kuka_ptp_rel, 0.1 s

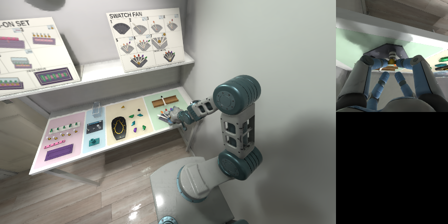R joints 89 -105 23 136 -1 -24 -47, 501 -32 58, 67 22 -71, 26 83 50, 32, tips 0 -27 157, 27 0 156, 0 24 156, -23 0 156. Torso joints 539. Base. Camera 13 140 726, 61 -19 -77, -30 -95 0

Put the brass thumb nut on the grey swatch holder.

GRIP(30.2)
